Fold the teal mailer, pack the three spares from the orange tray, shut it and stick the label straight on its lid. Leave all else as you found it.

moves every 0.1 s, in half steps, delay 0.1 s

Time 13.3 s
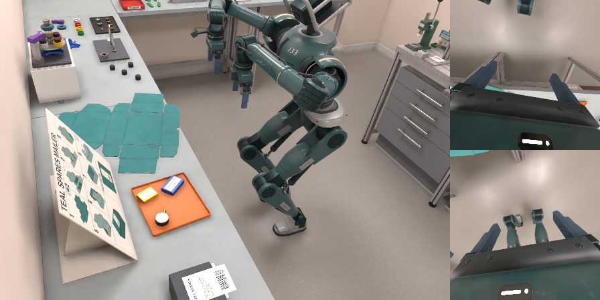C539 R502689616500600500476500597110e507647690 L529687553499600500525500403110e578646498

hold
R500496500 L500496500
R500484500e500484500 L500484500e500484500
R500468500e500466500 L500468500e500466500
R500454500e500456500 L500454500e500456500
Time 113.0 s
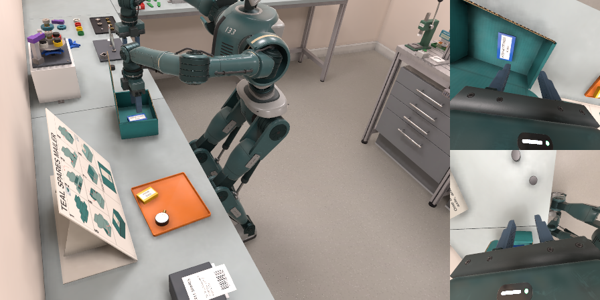C539 R415685626500600500584500555040e444630695 L435700541500600501548501412058e492630494

L541504398499490498500
L540502399499488498500
L537502398500488500500
L531504397500490500500
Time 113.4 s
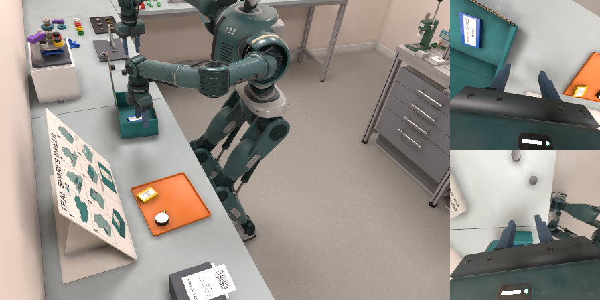C539 R415685626500600500584500555040e444630695 L442700521500600500554500416058e503631484

L526504396499490498500e559502467
L522506393499488498500
L518506394500488500500
L519506393500490500500
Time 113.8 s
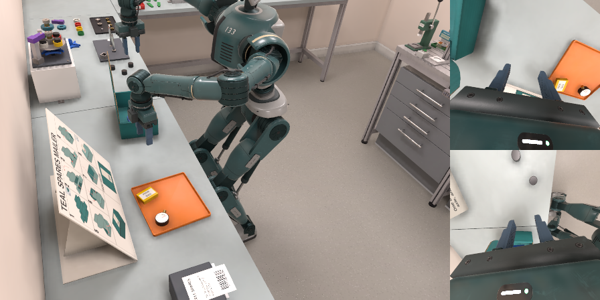C539 R415685626500600500584500555040e444630695 L448701498500600500561500421058e517632476

L518504394499490498500
L518506394499488498500
L518506394500488500500
L518506394498490501500e522504494
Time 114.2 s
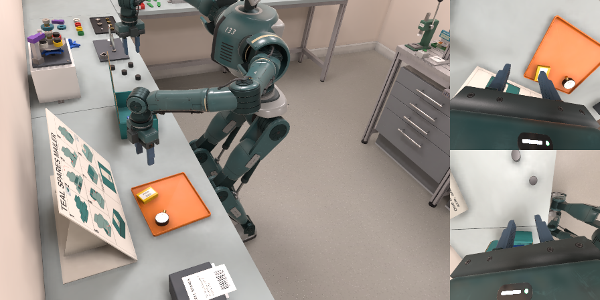C539 R415685626500600500584500555040e444630696 L453703472500600501568500426058e527636472

L517504401498490501500e510500497
L510502438
hold
hold
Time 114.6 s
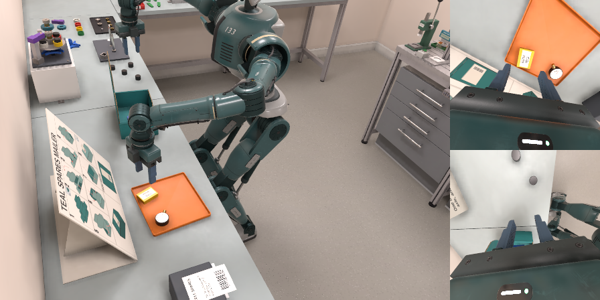C539 R415685626500600500584500555040e444630695 L455703458500600500571501430058e529637471

hold
L500500500
hold
L500504500
L499530498
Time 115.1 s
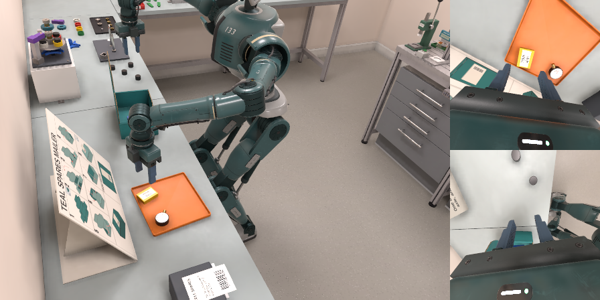C539 R415685626500600500584500555040e444630695 L455704458500600500571500429058e528637471

L499560498500498500500
L499574498
L500572500
L502554499
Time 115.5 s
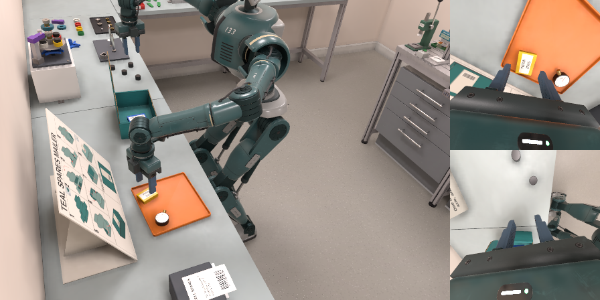C539 R415685626500600500584500555040e444630695 L455716458500600500572500430058e527641471

L502538499
L500528500
L501526502
L500516500
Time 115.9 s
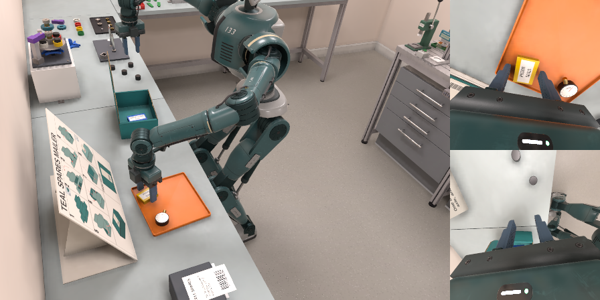C539 R415685626500600500584500555040e444630695 L455724457500600500572500430058e525644472

hold
hold
L501500502500500500474
hold
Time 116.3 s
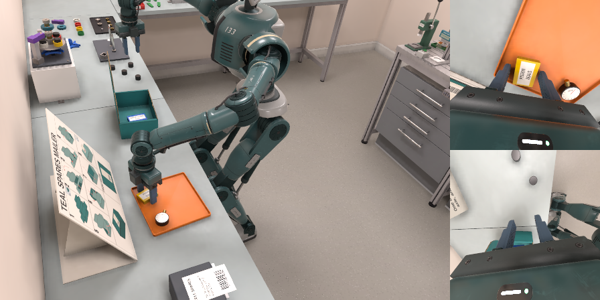C539 R415685626500600500584500555040e444630695 L455726457500600500572500430057e525645472

L500500500
hold
hold
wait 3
L500454500
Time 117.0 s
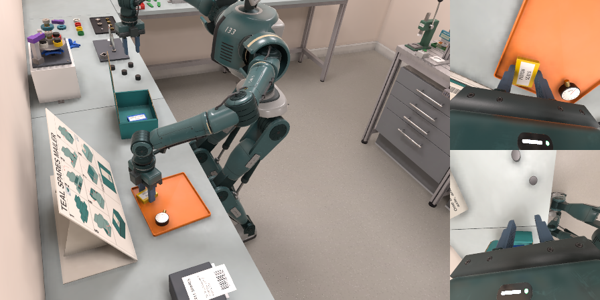C539 R415685626500600500584500555040e444630695 L455726457500600500572500430040e525645472

L499410505500498500500
L496402528500490500500
L496424556501480497500e510462501
L492454584499474498500
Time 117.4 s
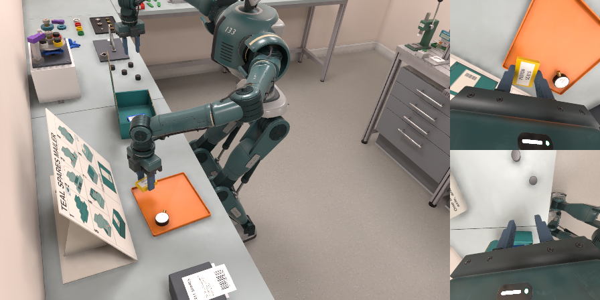C539 R415685626500600500584500555040e444630695 L455711460499600500574500432040e528640471

L491478601500470500500
L492490607500468500500
L491492608500468500500
L491494608500468500500e466484513
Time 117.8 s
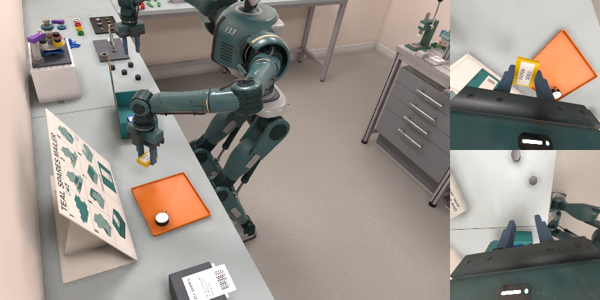C539 R415685626500600500584500555040e444630695 L453704484500600499588500453040e525635472

L491494608500466500500e461482517
L491492608500466500500e454486521
L491492608501468502500e452484524
L489492607501468502500
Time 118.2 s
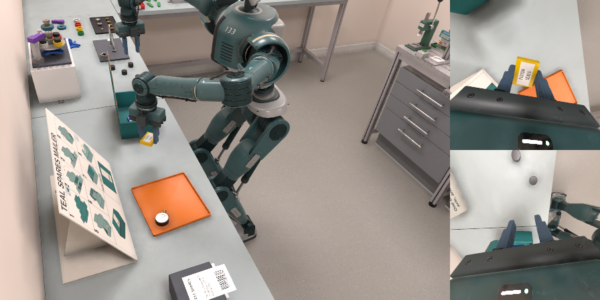C539 R415685626500600500584500555040e444630695 L451703505500600499596500473040e518632475

L489492607500468500500
L481496607502468499500
L471498604500468500500
L463498602500466500500e428488562
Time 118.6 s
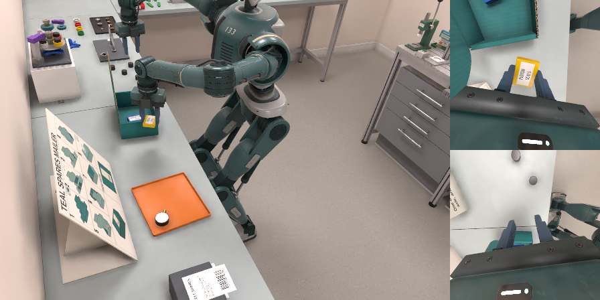C539 R415685626500600500584500555040e444630695 L448701528500600500600500496040e505629483

L458498600501466502500e430488570
L455500600499468503500
L455500600499470503500
L458500600501480502500
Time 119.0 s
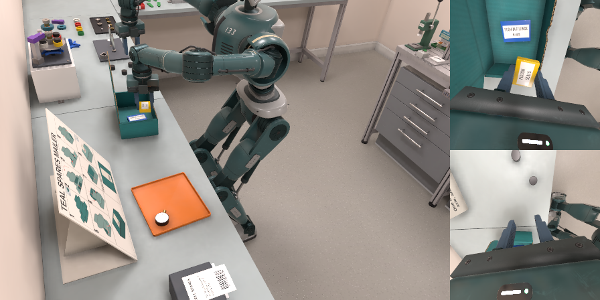C539 R415685626500600500584500555040e444630695 L439701550500600500598500521040e489627498

L458506597501490502500
L461528586
L467556569
L478584537
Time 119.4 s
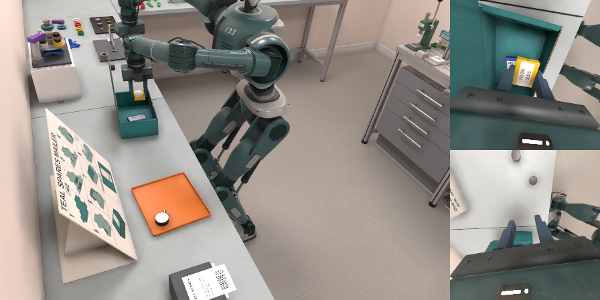C539 R415685626500600500584500555040e444630695 L430704571500600500595500531040e477631516

L489596509
L496574498
L499540498
L502524499
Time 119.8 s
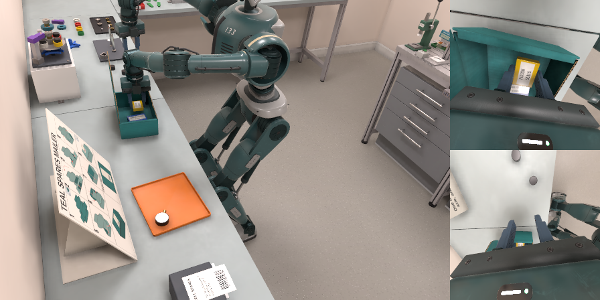C539 R415685626500600500584500555040e444630695 L427721576500600500595500531040e474642523

L502522499
hold
L499504498
hold
